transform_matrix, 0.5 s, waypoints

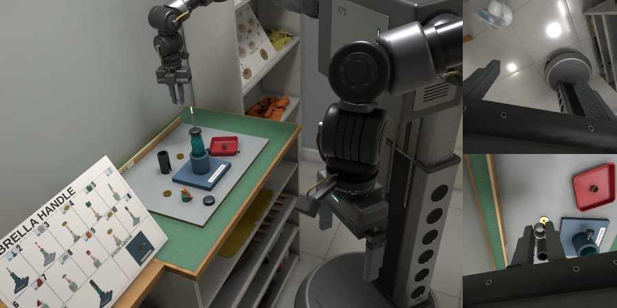R 472 -539 211, 1 0 -100, -83 56 -1, 17. L 453 441 382, 0 0 -100, 0 -100 0, 110. Base. Camera 757 845 902, -26 -79 -56, -92 37 -10
right matrix: -0.560 -0.828 0.006 0.472 -0.828 0.560 -0.005 -0.539 0.001 -0.007 -1.000 0.211; gripper: 0.017
left matrix: 1.000 0.001 -0.001 0.453 0.001 -1.000 0.000 0.441 -0.001 0.000 -1.000 0.382; gripper: 0.110
base: 0.000 0.000 0.000

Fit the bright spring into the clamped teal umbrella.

right matrix: -0.560 -0.828 -0.002 0.476 -0.828 0.560 -0.002 -0.380 0.002 0.000 -1.000 0.311; gripper: 0.013
left matrix: 1.000 0.001 0.000 0.453 0.001 -1.000 0.000 0.441 0.000 0.000 -1.000 0.382
